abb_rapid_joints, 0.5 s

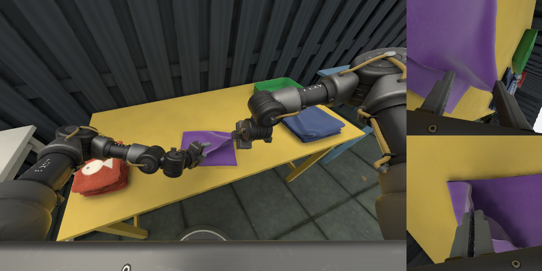R joints 101 24 -114 123 -67 -33 95, 528 -155 921, 50 8 -86, -87 1 -50, 4. L joints 68 26 -109 121 5 -59 -10, 494 -14 879, 64 -56 -53, 40 -35 85, 52. Torso joints 726. Base. Camera 127 -1 1418, 65 0 -76, 0 -100 0
T_ROB_R: MoveAbsJ [100.8,24.3,-114.1,123.1,-66.6,-32.6,95.3], vmax, fine, tool0;
T_ROB_R: g_MoveTo 3.6;
T_ROB_L: MoveAbsJ [67.9,26.1,-109.0,120.8,4.9,-58.7,-9.9], vmax, fine, tool0;
T_ROB_L: g_MoveTo 52.0;
Set_torso [725.7];
Set_base [0.0,0.0,0.0];

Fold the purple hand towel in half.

T_ROB_R: MoveAbsJ [99.5,25.1,-113.0,116.7,-64.1,-27.8,88.2], vmax, fine, tool0;
T_ROB_R: g_MoveTo 0.0;
T_ROB_L: MoveAbsJ [83.9,20.4,-109.8,129.2,-44.9,-63.2,50.1], vmax, fine, tool0;
Set_base [-0.2,0.0,0.0];
